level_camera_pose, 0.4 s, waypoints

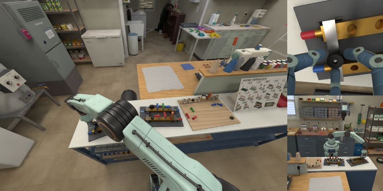R -360 645 330, 0 100 2, 96 1 -30, 35, tips 0 -26 146, 22 12 146, -21 13 147. Base. Head -6 47. Camera 715, 0 73 68, 100 0 0
R410661333500600502596501470035t500500500i500500500m500500500 B500500500 E500500

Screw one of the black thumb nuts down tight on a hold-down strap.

R410661333499600502600501502038t500499500i502501500m498501500 E499500
